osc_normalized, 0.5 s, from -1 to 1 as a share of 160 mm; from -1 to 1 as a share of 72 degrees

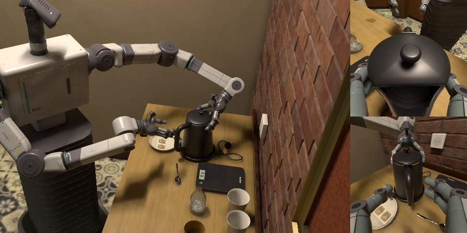R 366 408 224, 8 93 -35, 100 -8 0, 60, tips 0 -39 146, 12 38 147, -12 38 147. L 379 593 187, -8 -78 -62, -99 10 0, 114, tips 0 66 147, 12 -65 147, -12 -65 147. Camera 1429 -423 1286, -62 51 -60, 60 80 5

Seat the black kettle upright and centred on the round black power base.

[-0.001, -0.003, 0.002, 0.000, 0.000, 0.000, 0.05, 0.000, 0.000, 0.000, 0.000, 0.000, 0.000, 0.000, 0.000, 0.000, 0.003, 0.079, -0.039, -0.019, -0.001, 0.002, -0.58, 0.000, 0.000, 0.000, 0.000, 0.000, 0.000, 0.000, 0.000, 0.000]
